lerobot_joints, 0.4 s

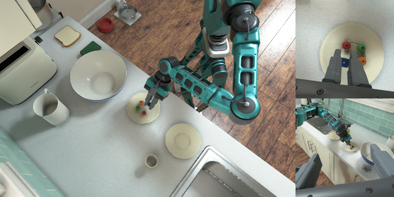R joints 58 39 -9 121 -63 80 -26, 342 -99 393, 3 96 -28, 96 4 26, 94. L joints 73 79 -85 128 -132 86 97, 406 392 60, 37 37 -85, 71 -70 0, 17. Torso joints 242. Camera 444 724 905, -4 -39 -92, -100 8 0
{"right_j1.pos": 58.0, "right_j2.pos": 39.2, "right_j3.pos": -9.3, "right_j4.pos": 120.7, "right_j5.pos": -63.3, "right_j6.pos": 80.0, "right_j7.pos": -26.0, "right_grip.pos": 100, "left_j1.pos": 72.6, "left_j2.pos": 79.4, "left_j3.pos": -84.9, "left_j4.pos": 127.7, "left_j5.pos": -131.6, "left_j6.pos": 85.9, "left_j7.pos": 97.5, "left_grip.pos": 18, "t1.pos": 242.4}

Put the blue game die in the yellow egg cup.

{"right_j1.pos": 58.0, "right_j2.pos": 39.2, "right_j3.pos": -9.2, "right_j4.pos": 120.7, "right_j5.pos": -63.3, "right_j6.pos": 80.0, "right_j7.pos": -26.0, "right_grip.pos": 100, "left_j1.pos": 75.7, "left_j2.pos": 90.0, "left_j3.pos": -79.6, "left_j4.pos": 123.5, "left_j5.pos": -125.0, "left_j6.pos": 81.7, "left_j7.pos": 83.1, "left_grip.pos": 10, "t1.pos": 242.4}
